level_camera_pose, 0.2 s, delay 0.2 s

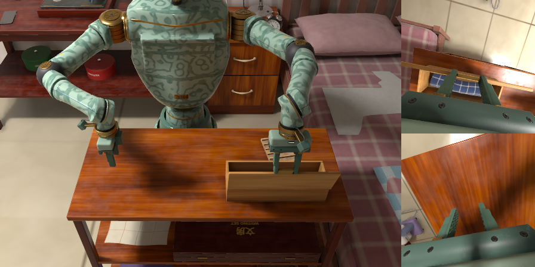R -309 985 910, 1 100 1, 4 -1 100, 44. L 236 876 758, -1 98 -21, -100 0 1, 47. Base. Camera 1090, -1 69 72, 100 1 0
R423746478501600501504499600044 L559719439499598479400500501047 B500500500

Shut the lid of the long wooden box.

L559718442499598479400500501040
